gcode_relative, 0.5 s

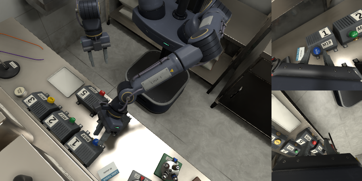R 564 -60 165, 19 31 -93, -86 51 0, 50. L 791 156 88, 71 0 -71, -37 -85 -37, 42. Camera 893 351 840, -42 -26 -87, -64 77 8

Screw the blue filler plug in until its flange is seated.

T2 G91 G1 X-49.5 Y0.0 Z72.5 A0.0 B0.0 C0.0 S80.4
